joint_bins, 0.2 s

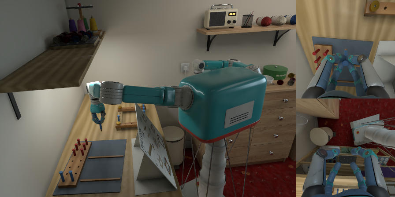R joints 73 46 -59 119 -92 99 147, 367 -136 147, -2 1 -100, -50 87 2, 40, tips 0 -27 123, 27 0 123, 0 26 123, -26 0 123. L joints 70 111 -84 100 -73 73 -64, 336 599 156, 0 0 -100, 41 -91 0, 6, tips 0 10 122, 10 0 122, 0 -10 122, -10 0 122. Torso joints 422. Base. Camera -718 775 792, 81 -38 -44, -45 -89 -5

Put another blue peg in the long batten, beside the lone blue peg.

128 128 128 128 128 128 128 80 128 128 128 128 128 128 128 128 128 128 128 128 133 107 137 126 121 136 152 0 128 128 128 128 128 128 128 128 128 128 128 128 128 128 128 128
